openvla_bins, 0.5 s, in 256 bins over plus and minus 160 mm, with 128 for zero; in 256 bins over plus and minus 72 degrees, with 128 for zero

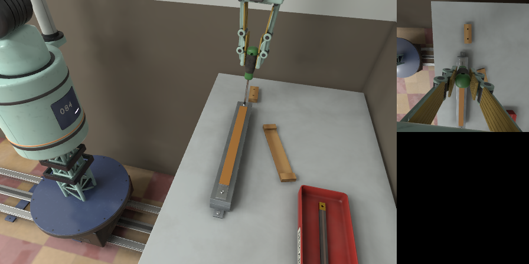R 155 -216 791, 0 73 68, 93 26 -27, 32. Camera 600, -1 -73 -68

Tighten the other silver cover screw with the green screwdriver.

128 128 128 129 161 159 0
